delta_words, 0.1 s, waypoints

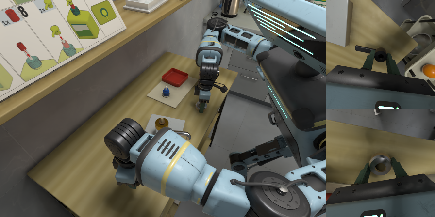R 193 681 691, 0 100 0, -13 0 -99, 58. L -87 568 260, 0 100 0, -14 0 -99, 33. Base. Camera 698, 0 71 70, 100 0 0

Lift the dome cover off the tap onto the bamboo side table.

R down 1 tipaway 0 open 22 L away 1 tipaway 0 close 33 B500500500
